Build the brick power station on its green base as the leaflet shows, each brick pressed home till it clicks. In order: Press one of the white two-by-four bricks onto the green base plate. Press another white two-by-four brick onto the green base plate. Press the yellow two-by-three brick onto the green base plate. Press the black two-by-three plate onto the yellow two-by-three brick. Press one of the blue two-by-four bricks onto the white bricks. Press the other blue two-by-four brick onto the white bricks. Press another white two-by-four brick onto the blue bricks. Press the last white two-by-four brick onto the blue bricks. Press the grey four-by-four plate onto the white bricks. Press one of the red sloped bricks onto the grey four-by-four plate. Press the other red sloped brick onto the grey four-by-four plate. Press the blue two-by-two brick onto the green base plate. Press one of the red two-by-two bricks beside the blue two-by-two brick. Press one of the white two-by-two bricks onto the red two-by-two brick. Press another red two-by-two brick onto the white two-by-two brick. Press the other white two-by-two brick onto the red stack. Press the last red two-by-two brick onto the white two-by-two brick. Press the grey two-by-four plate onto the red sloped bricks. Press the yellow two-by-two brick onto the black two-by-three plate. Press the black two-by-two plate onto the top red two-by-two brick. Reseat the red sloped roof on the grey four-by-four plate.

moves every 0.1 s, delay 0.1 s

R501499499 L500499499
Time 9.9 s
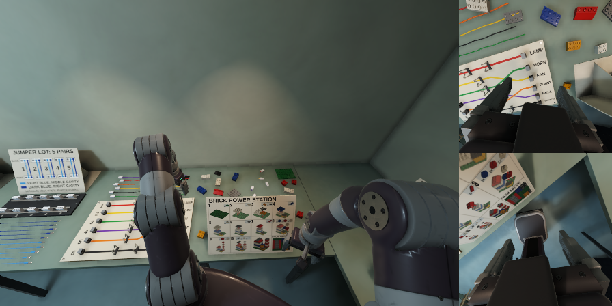C541 R567678306500600499591500458094e564556278 L435683384500600500591500459094e451576337 E524540

R506497498500501500500 L500496495500499500500
R515495496500502500500 L498493490500498500500
R525491492500504500500 L497488483500496500500
R535487488500506500500 L496484477500494500500
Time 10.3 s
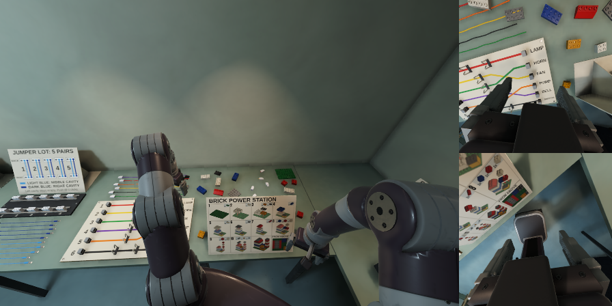C541 R572676305500600499590500456094e566555277 L434681381500600500592500461094e451575335 E524540

R541484484500506499500 L495482473500493500500
R542484481500507499500 L495481471500493500500
R541484478500507499500 L496480471500493500500
R540483475500507499500 L497480471499493500500
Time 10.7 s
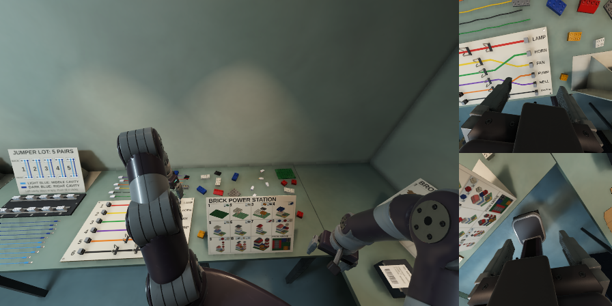C541 R588670298499600500585501447094e573552269 L432673371500600501596500471094e451566328 E524540

R539483472499507499500 L497481471499493500500
R537484470499508499500 L498481471499493500500
R534483467499508499500 L499480471499493500500
R531483464499507499500 L499480471499492500500
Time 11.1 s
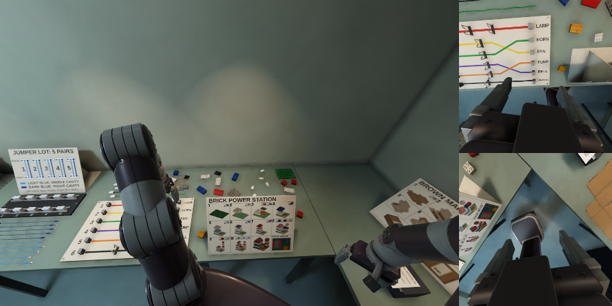C541 R605662287499600501578501438094e578548259 L431665358500600500598500481094e452557317 E524540

R528484462499507499500 L500481472500492500500
R526484461499507499500 L501481472500493500500
R523483460498507499500 L502481472499493500500
R520483458498507499500 L503480472499493500500
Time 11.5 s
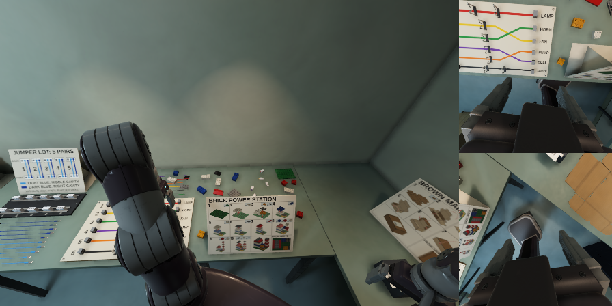C541 R618654269499600501570501429094e578545247 L431656345500600501600500494094e456548303 E524540

R517484457499508499500 L503481473499493500500
R513484456499508499500 L503481473499493499500
R509485459498506500500 L504482476499493499500
R507486464498505500500 L504484479499494500500
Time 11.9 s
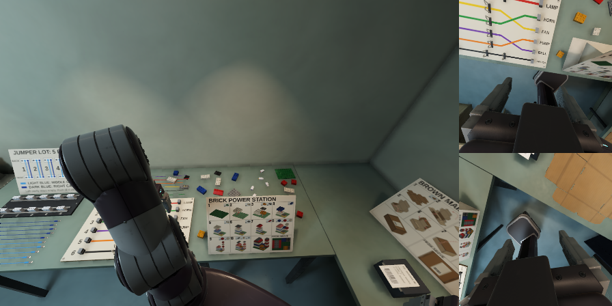C541 R623647251500600502562501422094e574543240 L432648334500600501600500505094e461543291 E524540

R504490473498505500500 L503489485499496500500
R502494483 L502493491499497500500
R501496492499501500500 L501496496
hold
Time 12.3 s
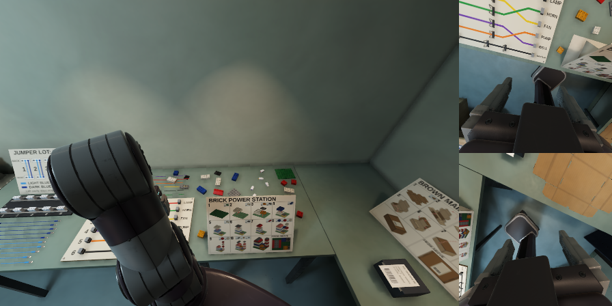C541 R625644243500600501559501419094e572542238 L433644329500600500600500510094e465542286 E524540

hold
hold
R500497499 L500497500
R500490499e499490500 L500490500e500490500
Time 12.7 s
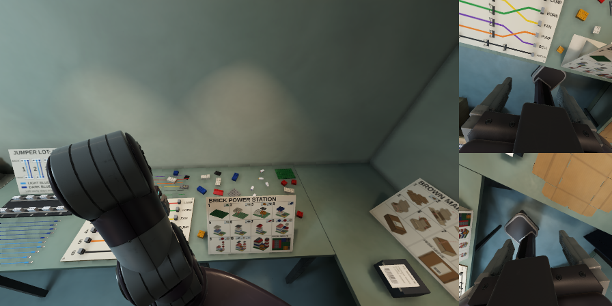C541 R625644243500600500559500419094e572542238 L433644329500600500600500510094e465542286 E524540

R500483500e501481500 L500482500e499481501
R500480500e502478500 L500480500e498478502
R499483500e501482500 L500483500e499482501
R500490500e500489500 L500490500e500490500
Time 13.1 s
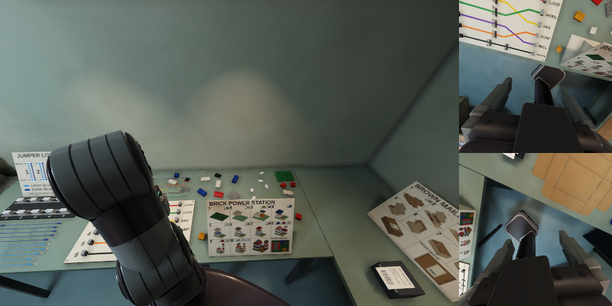C541 R625644243500600500559500419094e572542238 L433644329500600500600500510094e464542286 E524540

hold
hold
hold
hold
B501500501
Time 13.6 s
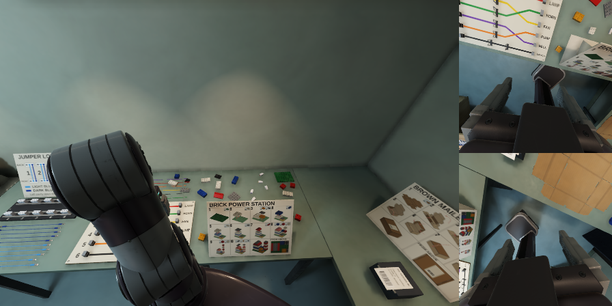C541 R625644243500600500559500419094e572542238 L433644329500600500600500510094e464542286 E524540

B508497508
B521493519
B535489531
B546486541
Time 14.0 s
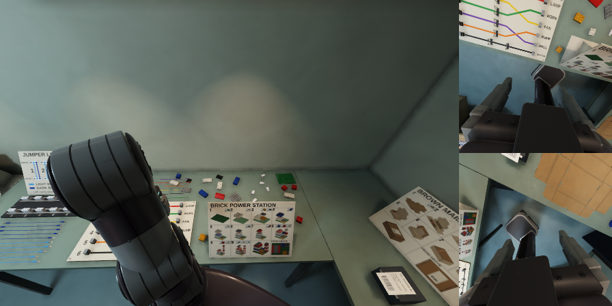C540 R625644244501600501559500419094e574542240 L434644330500600501600500510094e467542288 E524540

B552484548
B555483551
B555483550
B550485545
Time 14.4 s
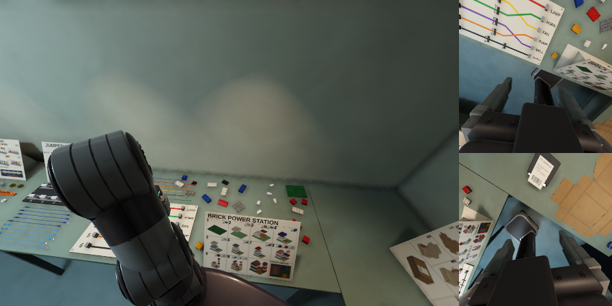C541 R624645243500600500559500419094e572542237 L433644329500600500600500510094e463542286 E524540

B540488538
B528491527
B515495514
hold
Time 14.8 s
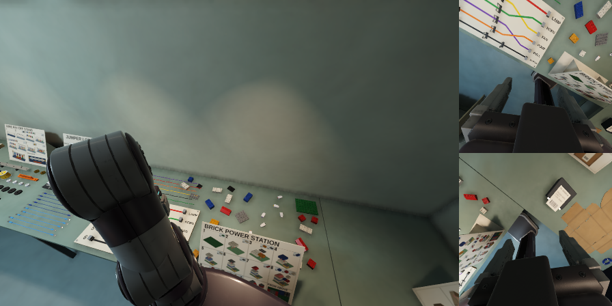C541 R624645242499600500559500419094e571542236 L433644328499600500600501510094e463542284 E524540

hold
hold
hold
hold
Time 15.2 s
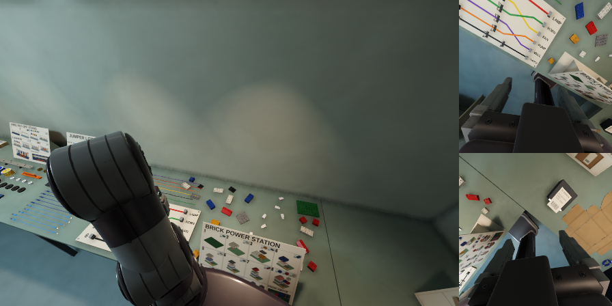C540 R625644243500600500559500419094e573542239 L434644330500600500600500510094e465542287 E524540

hold
hold
hold
hold
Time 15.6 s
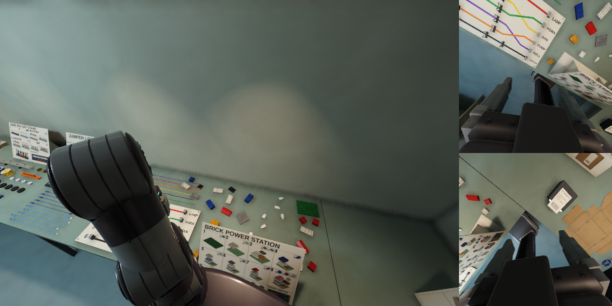C541 R625644243500600500559500419094e572542237 L433644329500600500600500510094e464542286 E524540

hold
B505501501
B516502503
B531504505
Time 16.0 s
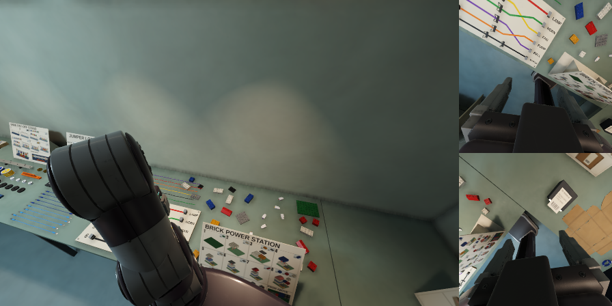C540 R625644243500600501559501419094e573542241 L434644330500600500600500510094e465542289 E524540

B543506507
B552507508
B555507508
B552506508
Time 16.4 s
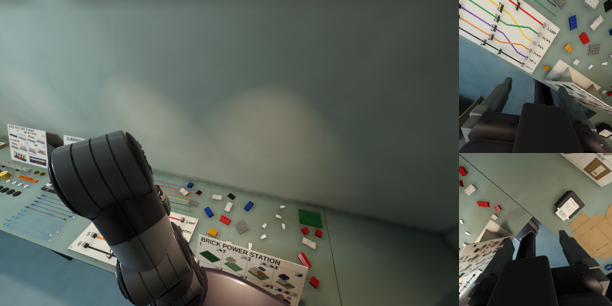C541 R625645243500600500559500419094e574542241 L434644330500600500600500510094e465542289 E524540

B545506508
B533504506
B518502503
hold
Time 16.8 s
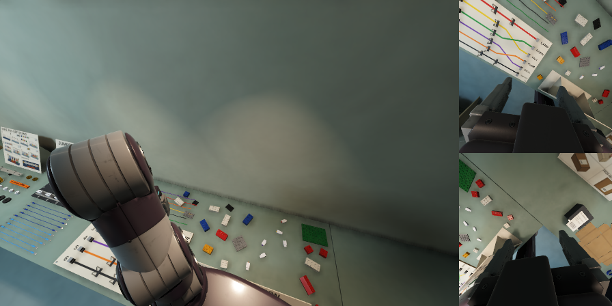C541 R624645242500600500559500419094e571542235 L433644328500600500600500510094e464542283 E524540

hold
hold
hold
hold
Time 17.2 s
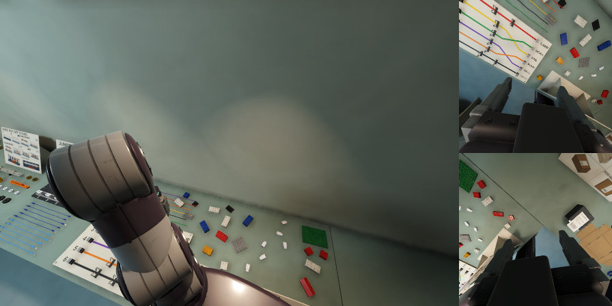C540 R625644243500600501559500419094e573542239 L434644330500600500600500510094e465542287 E524540

hold
hold
hold
hold
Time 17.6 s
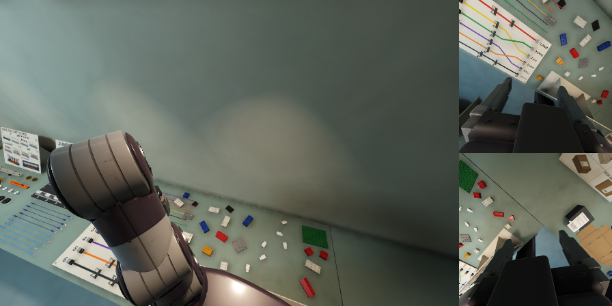C541 R625644243500600500559500419094e572542237 L433644329500600500600500510094e464542286 E524540

hold
E495508
E481531
E465557
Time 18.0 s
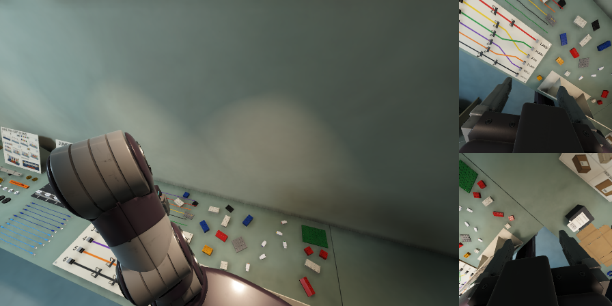C542 R625644244500600500560500420094e572542239 L432644329500600500599500511094e464542286 E523541

E455573
E459567
E473543
hold
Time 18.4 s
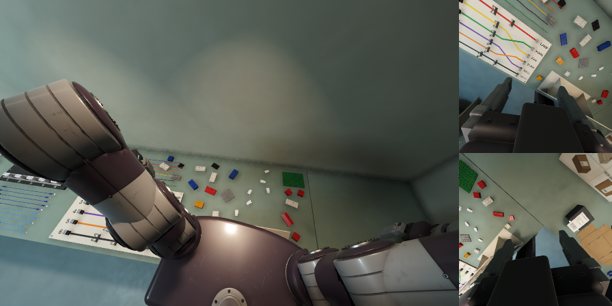C558 R620638268500600500573500431094e570536253 L416638318500600500596500528094e455536281 E514557

hold
hold
hold
hold
hold
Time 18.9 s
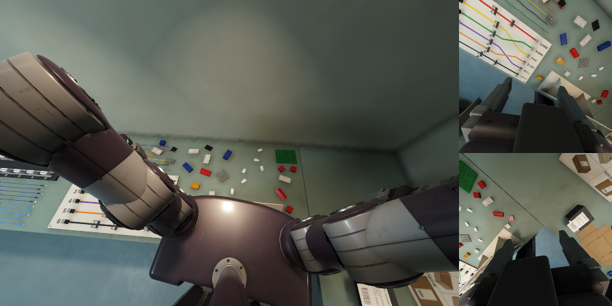C560 R619638272500600500575500433094e569535256 L414637316500600500595500531094e453535280 E512560

R496500507500494500460
R491500516500486500460
R486502525500478500463
R482505532500473500500
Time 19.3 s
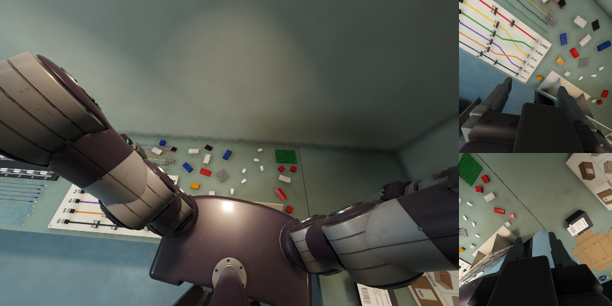C560 R615638278500600500586500449045e568535257 L414637316500600500595500531094e453535280 E512560

R479514536500469500500
R479523537501467500500
R479529537501468501500
R479532536501469501500
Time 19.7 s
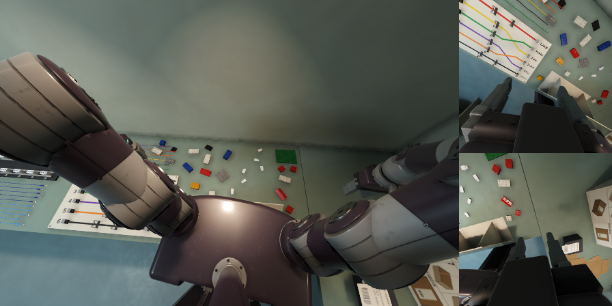C560 R606647294500600499600500494045e572538265 L414637316500600500595500531094e453535280 E512560

R480534535501469501500
R480536534501470501500
R481537533502472500500
R482538531502473500500
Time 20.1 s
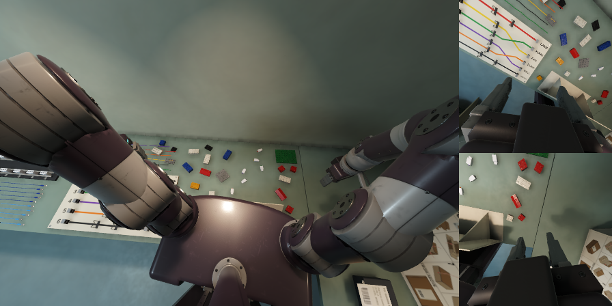C560 R598663308500600499592500538045e577545281 L414637315500600500595500531094e453535280 E512560

R482540529502474500500
R483541528501475501500
R484542526501476501500
R485544525502478500500
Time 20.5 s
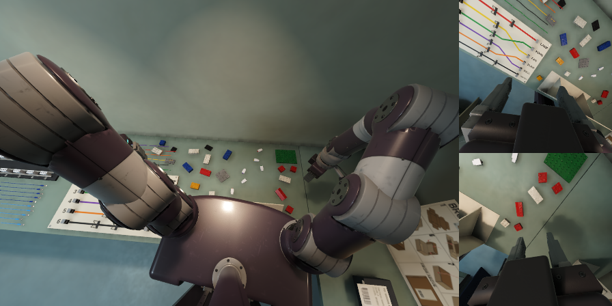C560 R591681320500600499571501570045e580559299 L414637315500600500595500531094e453535280 E512560

R486545524502479500500
R487545522501480500500
R488546520501482500500
R489546518502484500500
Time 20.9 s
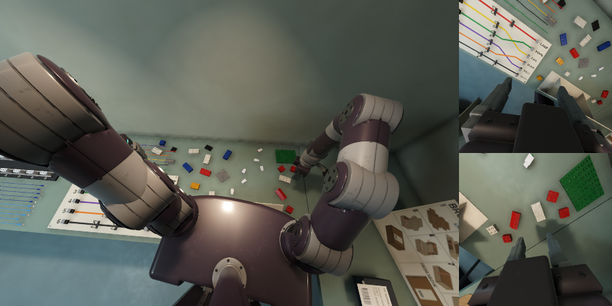C560 R585702330500600499547501588045e579577313 L414637315500600500595500531094e453535279 E512560

R491542514502487500500
R493536510501490500500
R496525505501494500500
R499515502
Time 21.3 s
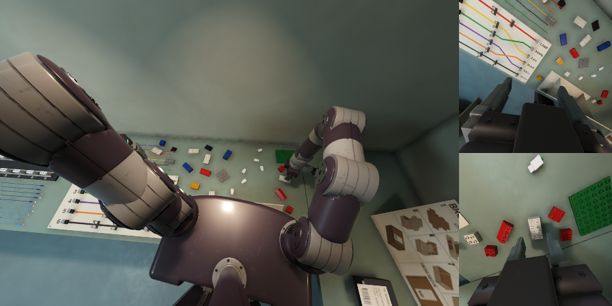C560 R582717335500600499534501594045e577590319 L414637315500600500595500531094e453535279 E512560

R500506500501499500500
R500501499
hold
hold
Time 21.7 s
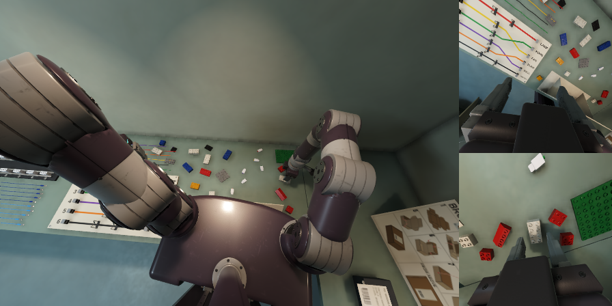C560 R582719335500600500533500594045e578594320 L414637315500600500595500531094e453535280 E512560

hold
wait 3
R500498499
hold
hold
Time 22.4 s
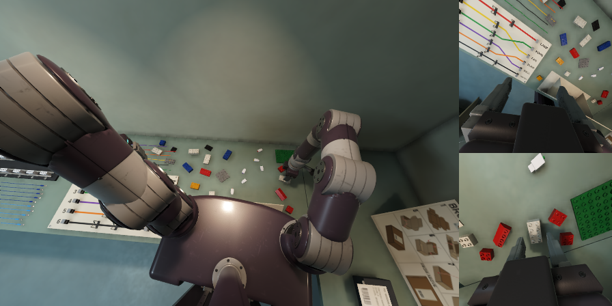C560 R582719335500600500533500594045e577594320 L414637315500600500595500531094e453535279 E512560

hold
R502504498500501500500
R503508496500502500500
R504514496
R504518497501502500500
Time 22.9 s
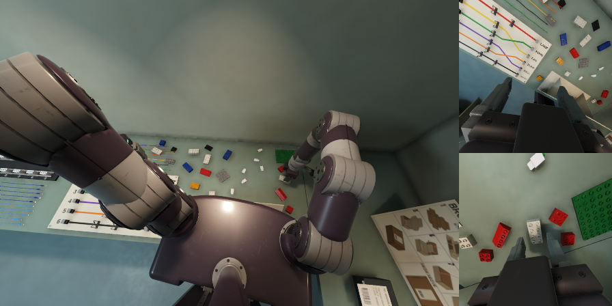C560 R583722335500600499534501594045e579597320 L414637315500600500595500531094e453535280 E512560

R502521498
R500521498
R500515499
R500508499
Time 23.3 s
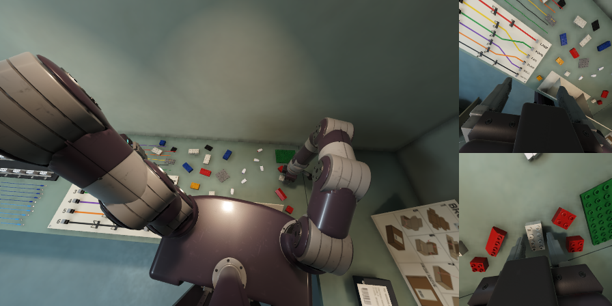C560 R583730334500600500536500593045e580604321 L414637315500600500595500531094e453535279 E512560

R500503499
hold
hold
R500499500500500500460
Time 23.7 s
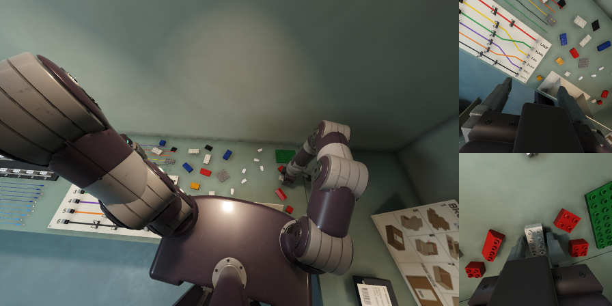C560 R583733334500600500536500593045e580607321 L414637315500600500595500531094e453535280 E512560

R500499500500500500460
R500499499500500500463
hold
R500498499
R500490500
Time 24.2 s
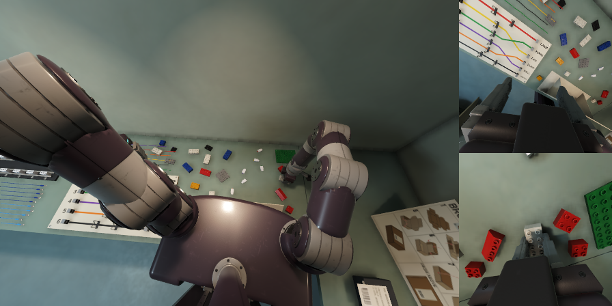C560 R583732334500600500536500593030e580606321 L414637315500600500595500531094e453535279 E512560

R500480503500499500500
R501472514500497500500
R501470525500494500500
R501476535499492500500
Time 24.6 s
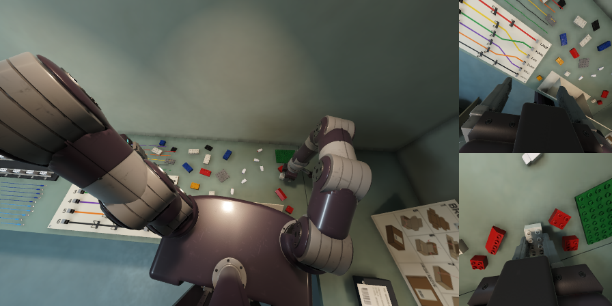C560 R583725337500600501534500594030e579600321 L414637315500600500595500531094e453535280 E512560

R501485543499491500500
R502492546500491500500
R502496546501491500500
R502501546501490500500
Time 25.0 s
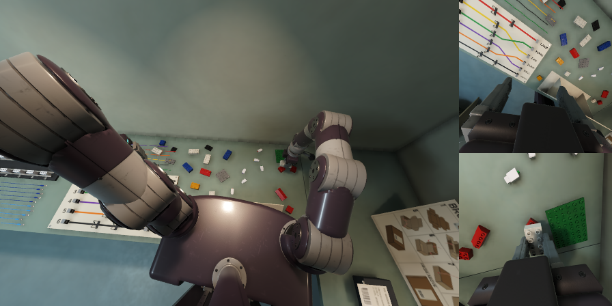C560 R584718358500600499519501598030e575601325 L414637315500600500595500531094e453535279 E512560

R502506544501491500500
R501514536501493500500
R501520525502495500500
R501519513502497499500
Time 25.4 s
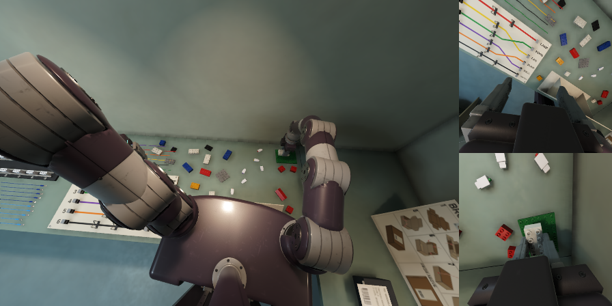C560 R584722375499600498507502600030e574618327 L414637315500600500595500531094e453535279 E512560

R500513503
R500506499501500500500
hold
hold
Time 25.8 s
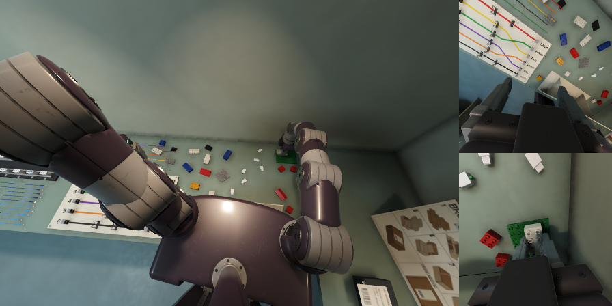C560 R584727378500600500505500600030e573623327 L414637315500600500595500531094e453535279 E512560

hold
hold
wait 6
R500503501
R500507502
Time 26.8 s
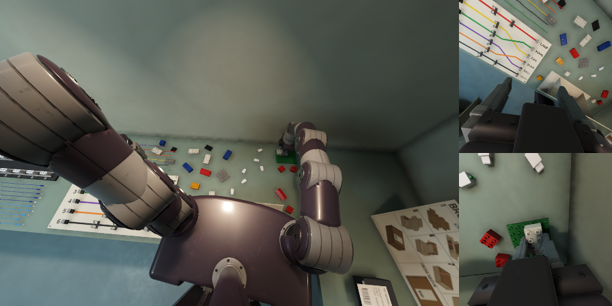C560 R585727378500600500505500600030e573624327 L414637315500600500595500531094e453535279 E512560

R500506501
R500503500
R500503499
R500503499
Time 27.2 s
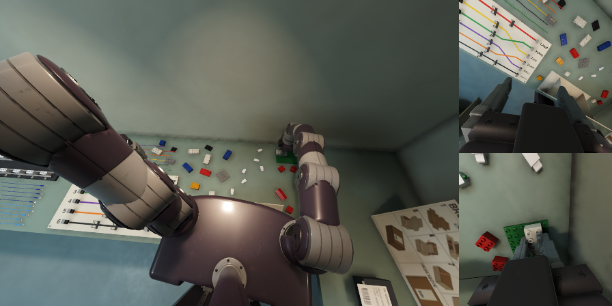C560 R584730378500600500505500600030e573628326 L414637315500600500595500531094e453535279 E512560

R500502499
R500502499
hold
hold
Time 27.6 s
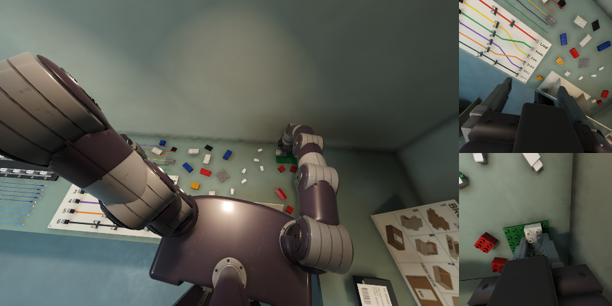C560 R585730379500600500505500600030e573629327 L414638315500600500595500531094e453535280 E512560

hold
R500507499
R500512499
R500514498
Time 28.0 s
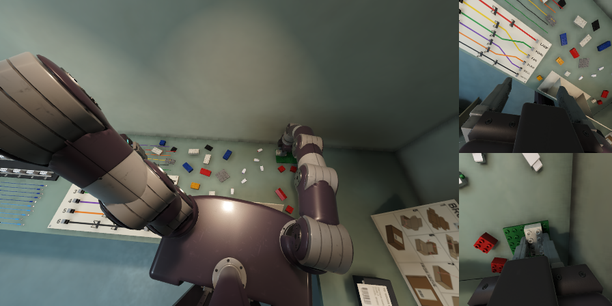C560 R585731380500600500505500600030e573631327 L414638316500600500595500531094e454535280 E512560

R500515498
R500515498
R500513498
R500508498
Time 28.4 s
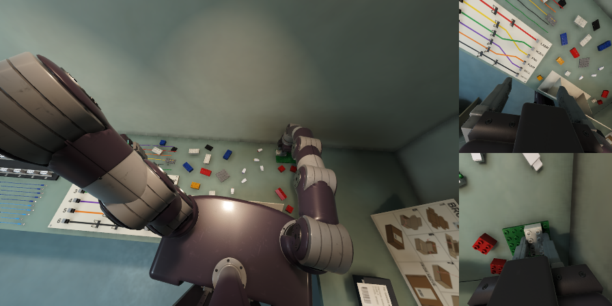C560 R585731380500600500505500600030e574632327 L414638316500600500595500531094e454535281 E512560

R500502498
R500501498
hold
hold
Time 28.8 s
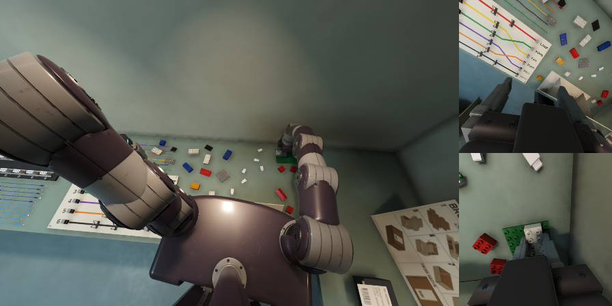C560 R584731379500600500505500600030e573629326 L414637315500600500595500531094e453535279 E512560

R500498498
R500495498
R500490499
R500486499
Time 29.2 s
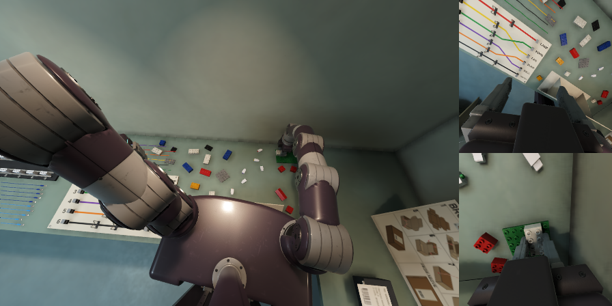C560 R584730378500600500505500600030e573628326 L414637315500600500595500531094e453535279 E512560

R500484498
R500484499
R500489499
R500493499
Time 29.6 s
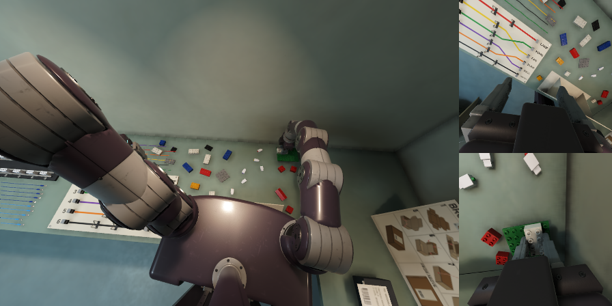C560 R584724378500600500505500600030e573620327 L414637315500600500595500531094e453535279 E512560

hold
hold
hold
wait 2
R494496497500506500500
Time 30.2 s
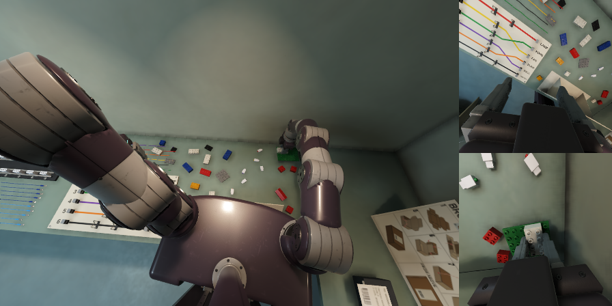C560 R584723378500600500505500600030e573620327 L414637315500600500595500531094e453535279 E512560

R487493496500514500500
R480492494500521500500
R474494492500527500500
R470496492500530500500
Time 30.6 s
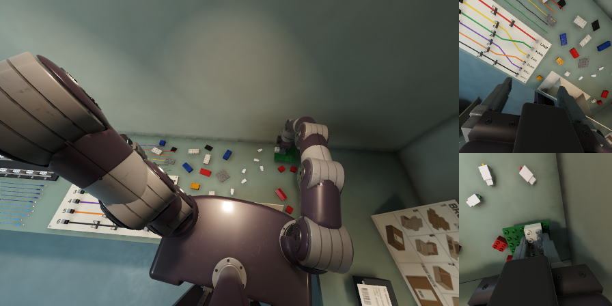C560 R578721377500600500530500595030e568613328 L414637315500600500595500531094e453535279 E512560

R469497492500531501500
R469497492500532501500
R469498492500532501500
R469499491500532501500
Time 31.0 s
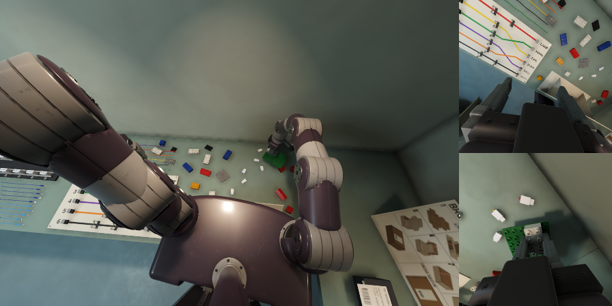C560 R566720374500600500567500575030e562609328 L414637315500600500595500531094e454535279 E512560

R469498491500532501500
R469499491500532501500
R470499492500532500500
R470499491500532500500
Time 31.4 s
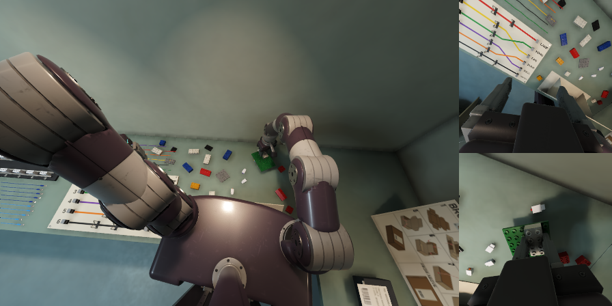C560 R552720370500600500594500534030e554606328 L414637315500600500595500531094e454535279 E512560

R470499492500532501500
R469500492500533501500
R469500491500533501500
R470501492500532501500
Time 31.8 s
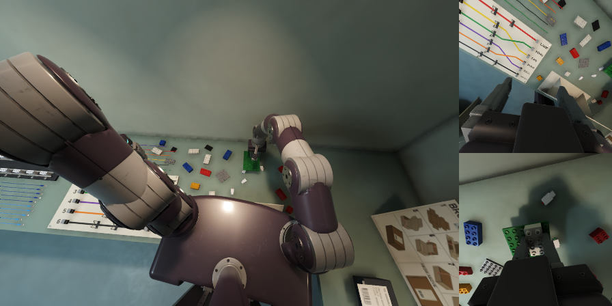C560 R536720367501600500598499478030e542605327 L414638315500600500595500531094e454535279 E512560

R470502492500531501500
R473502492500528501500
R478502493501524501500
R485504495501517500500
